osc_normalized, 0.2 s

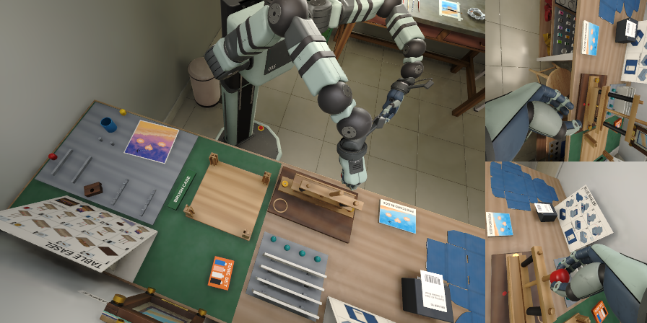R 602 -139 358, -12 23 -97, 93 -31 -19, 17, tips 12 23 104, 20 53 105, 5 54 105, -9 36 47. L 512 225 243, 14 -99 -4, -35 -8 93, 20, tips 12 -23 105, 18 -55 105, 3 -55 105, -10 -56 102. Base. Camera 613 -539 962, -32 27 -91, 58 81 3

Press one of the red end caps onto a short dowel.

[0.203, 0.118, -0.099, 0.012, -0.015, 0.086, 0.94, 0.000, 0.000, 0.000, 0.000, 0.000, 0.000, 0.000, 0.000, 0.000, 0.000, 0.000, 0.000, 0.000, 0.000, 0.000, 0.000, 0.000, 0.000, 0.52, 0.000, 0.000, 0.000, 0.000, 0.000, 0.000, 0.000, 0.000, 0.000, 0.000, 0.000, 0.000, 0.000, 0.000, 0.000]
